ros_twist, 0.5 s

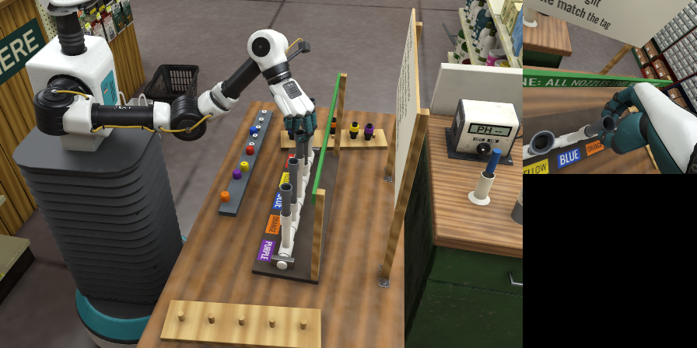R 660 -174 257, 1 0 -100, 70 -71 1, 19, tips 15 28 125, 24 62 125, 6 62 126, -10 43 56, -22 42 51. Base. Camera 710 -1073 906, -12 75 -65, 99 14 -3

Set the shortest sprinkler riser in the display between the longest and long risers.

twist: {linear: {x: 0.001, y: 0.000, z: -0.025}, angular: {x: 0.00, y: 0.00, z: 0.00}}
gripper: {position: 0.004}
thumb: {thumb_x: 0.000, thumb_y: 0.000, thumb_z: 0.000}
index: {index_x: 0.000, index_y: 0.000, index_z: 0.000}
middle: {middle_x: 0.000, middle_y: 0.000, middle_z: 0.000}
ring: {ring_x: 0.000, ring_y: 0.000, ring_z: 0.000}
little: {little_x: 0.000, little_y: 0.000, little_z: 0.000}
cmd_vel: {linear: {x: 0.000, y: 0.000}, angular: {z: 0.000}}
